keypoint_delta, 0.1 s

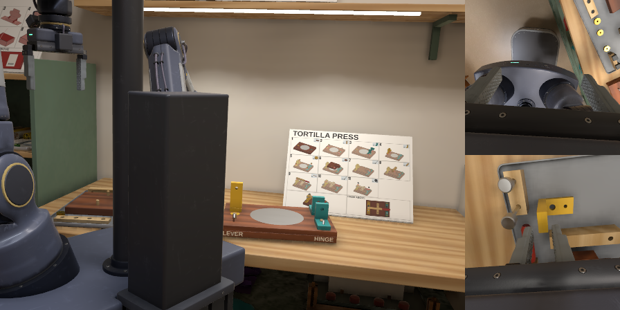R -149 300 1445, 0 100 0, -2 0 -100, 25. L -403 32 1007, 0 100 0, 64 0 77, 110. Base. Camera 436, 1 17 98, 100 -4 0

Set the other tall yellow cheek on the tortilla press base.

R501509500499500500499500500 L500500500
